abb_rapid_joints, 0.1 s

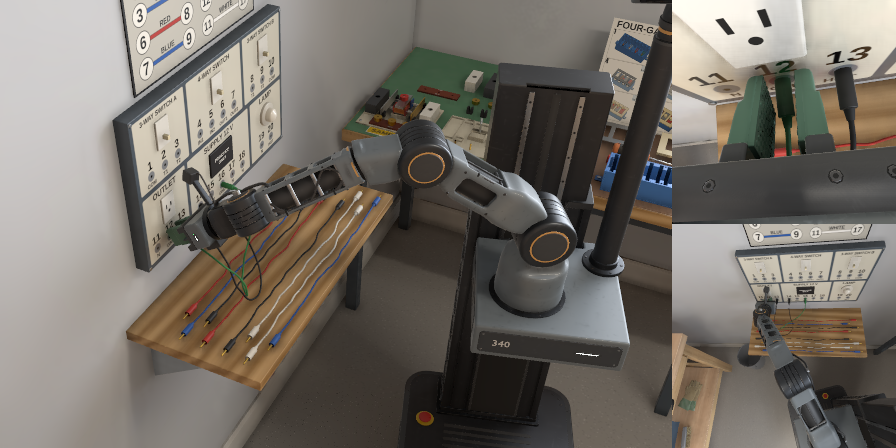R joints 76 47 69 -69 27 -95, 152 -706 174, -24 -80 -55, -96 29 -1, 18. Torso joints 466. Base. Camera 1388 -236 1213, -78 -10 -62, -15 99 3
MoveAbsJ [76.2,47.3,69.4,-68.8,27.0,-95.0], vmax, fine, tool0;
g_MoveTo 18.0;
Set_torso [465.8];
Set_base [0.0,0.0,0.0];

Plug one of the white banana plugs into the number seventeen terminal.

MoveAbsJ [75.3,43.0,75.1,-71.5,27.5,-91.4], vmax, fine, tool0;
g_MoveTo 26.0;
